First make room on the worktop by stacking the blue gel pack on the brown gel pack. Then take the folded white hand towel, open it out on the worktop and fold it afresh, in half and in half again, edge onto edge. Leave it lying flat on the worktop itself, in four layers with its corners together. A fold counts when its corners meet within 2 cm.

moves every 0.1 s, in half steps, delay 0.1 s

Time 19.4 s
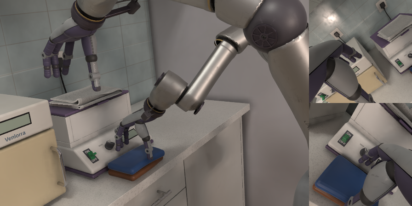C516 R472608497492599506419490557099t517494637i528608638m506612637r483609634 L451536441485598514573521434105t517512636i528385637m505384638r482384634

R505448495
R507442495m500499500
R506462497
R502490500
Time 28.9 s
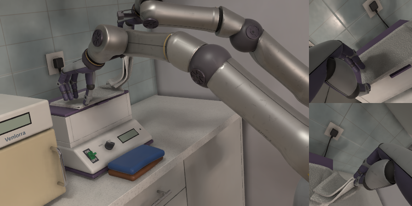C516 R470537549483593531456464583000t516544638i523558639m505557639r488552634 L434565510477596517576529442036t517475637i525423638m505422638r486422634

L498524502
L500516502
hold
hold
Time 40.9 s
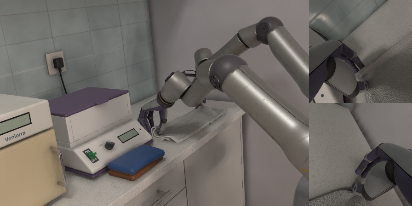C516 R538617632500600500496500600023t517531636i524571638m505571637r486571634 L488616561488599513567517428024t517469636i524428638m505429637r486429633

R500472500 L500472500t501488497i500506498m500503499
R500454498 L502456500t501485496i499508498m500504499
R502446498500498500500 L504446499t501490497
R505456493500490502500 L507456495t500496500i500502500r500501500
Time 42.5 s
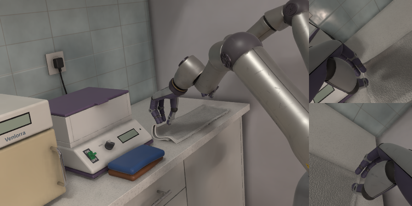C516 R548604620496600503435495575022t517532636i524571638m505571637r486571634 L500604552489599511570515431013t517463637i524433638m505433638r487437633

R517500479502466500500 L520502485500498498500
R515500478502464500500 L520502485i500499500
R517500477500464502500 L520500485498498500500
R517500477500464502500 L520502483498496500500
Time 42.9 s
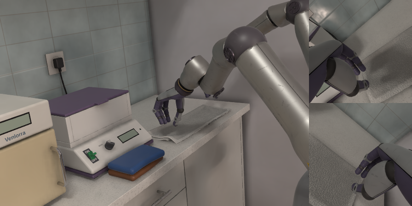C516 R552604616494600504418493557022t517532636i524571638m506571637r486571634 L504604549490599511571515432021t516467637i524429638m506429638r486429633

R515498478502464502500 L520502485
R513500482502470500500 L516502487500498498500
R510500488500478500500 L513502490500498498500
R505502493498488500500
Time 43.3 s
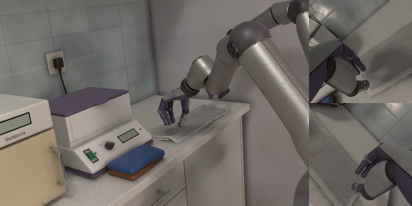C516 R555603612492600504407491534022t517532636i524571638m505571637r486571634 L508605546490599510573514433022t517467637i524429638m505429638r486428633

L502500500
hold
R502500500500500500500
hold
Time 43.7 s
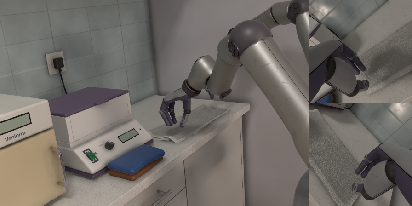C516 R556604611492600502405491529022t517532636i524571638m505571637r486571634 L509605545490599510573514434022t517467637i524429638m506429638r486428633

hold
L496522499500500502500
L494542499
L496552499502500502500
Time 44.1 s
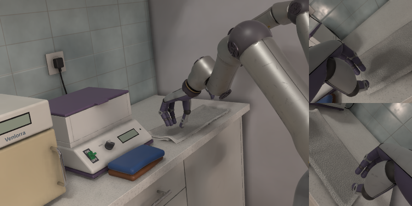C516 R556604611491600502405491529022t517532636i524571638m506571637r486571634 L509606545489599510573515434022t517467637i524429638m506429638r486428633

L498548500
L496538501
L498522500
L500516498
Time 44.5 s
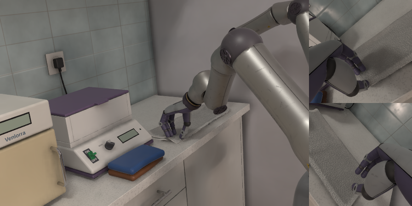C516 R556604611491600502405491529022t517532636i524571638m505571637r486571634 L508616545488599511573516434022t517467637i524429638m505429638r486428633

L500516500
hold
hold
Lt500502501
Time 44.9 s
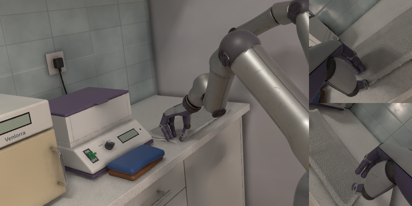C516 R556604611491600502405491529022t517532636i524571638m506571637r486571634 L508618545488599511573516434021t517467636i524429638m505429637r486428633

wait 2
Lm500500501
Lt500497500i500504500m500504500r500504500
Lt500496500m500505500
Li500504500m500505500r500504500
Lt500497500i500504500m500505500r500504500
Li500504500m500505500r500504500
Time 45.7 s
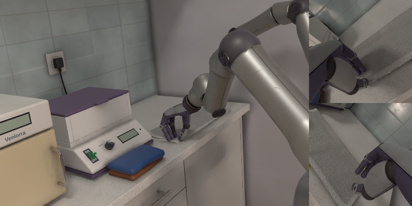C516 R556604611491600502405491529022t517532636i524571638m506571637r486571634 L508618545488599511573516434013t517463636i524433638m506433638r487432633

Lt500498500i500505500m500505500r500504500
Lt500497500i500505500m500502500r500504500
Li499505500m500499500r500504500
Lt500496500i499506500r500504500
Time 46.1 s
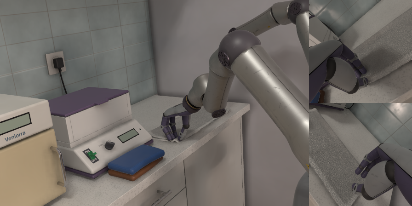C516 R556604611491600502405491529022t517532636i524571638m505571637r486571634 L508618545488599511573516434008t517461637i523437638m506437638r487437633

Lt500496500i499507499r500504500
Lt500496500i499508498r500504500
Lt500495500i500504499r500504500
Lt500498500i500504499
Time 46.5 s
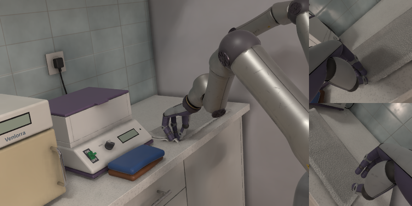C516 R556604611491600502405491529022t517532636i524571638m506571637r486571634 L508618545488599511573516434004t517459637i523441639m506436637r488442633

Lt501487495i499511496m500503499
Lt502476490i499518493m500507497r500501500
Lt503469486i498522491m500509497
L500502500
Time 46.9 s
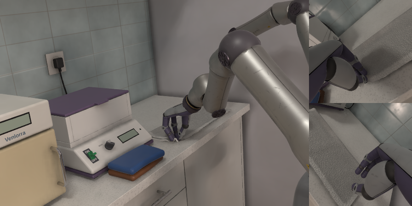C516 R556604611491600502405491529022t517532636i524571638m505571637r486571634 L508618545488599511573516434000t517456636i523441639m505439636r488445633

L498490502
L497470507i498523490m500507497r500501500
L494450511
L489436518500500502500t504472487
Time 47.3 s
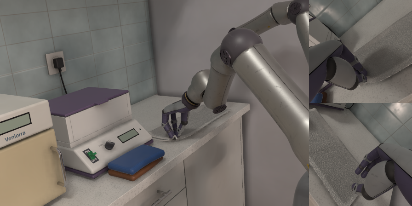C516 R556604611491600502405491529022t517532636i524571638m505571637r486571634 L507614546489599511573516434000t516454636i523441639m506439637r488446633

L480430527503500506500
L476434530505500507500
L478446526507500507500
L486464516505500505500
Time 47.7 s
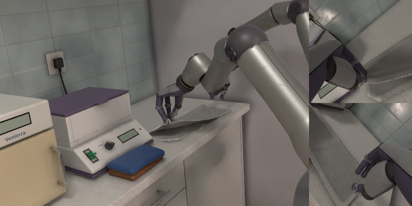C516 R556604611491600502405491529022t517532636i524571638m505571637r486571634 L503599551485598513573520434000t516454636i523441639m505439637r488446633

hold
L498496502
hold
hold
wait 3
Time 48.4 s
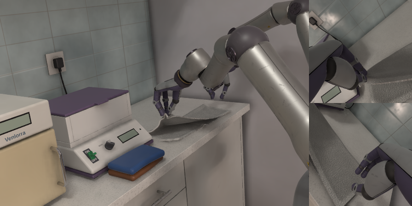C516 R556604611491600502405491529022t517532636i524571638m505571637r486571634 L501596553483597515572522434000t516454636i523441639m505439637r488446633

R500500498 L491494507
R501500492500498500500 L480484515502500502500
R504500485500496502500 L464472530505502505500
R507500477502496502500 L449464540507504507500
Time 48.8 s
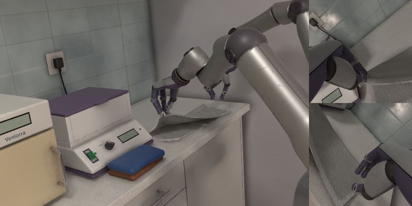C516 R556604609491600503405491528022t517532636i524571638m506571637r486571634 L498594555482597516572524435000t516454636i523441639m505439637r488447633

R506500475500494502500 L441472549509504509500
R506500471501494504500 L435484552512502512500
R506506473501494504500 L433506554514502514500
R504506473500496502500 L438522548514502514500
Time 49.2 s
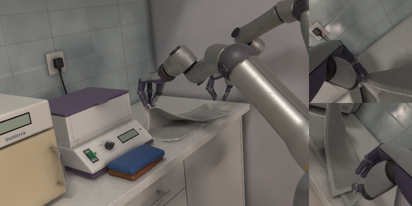C516 R557604604489599503404488525022t517532636i524571638m506571637r486571634 L485589566476594523568533435000t516454636i523441639m506439637r488447633

R500506476500496502500 L444540543512502512500
R499506478 L453550535510502511500
R499506482500498502500 L458558531509502509500
R500504486500498502500 L464556528507502507500
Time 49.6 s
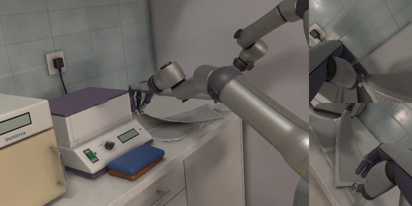C516 R558605599487599504403487522022t517532636i524571638m506571637r486571634 L474598575469590530564543437000t516454636i523441639m505439637r488447633

R500504488 L473544520505502503500
L482528513
R499500496 L491510507502500502500
L499504504
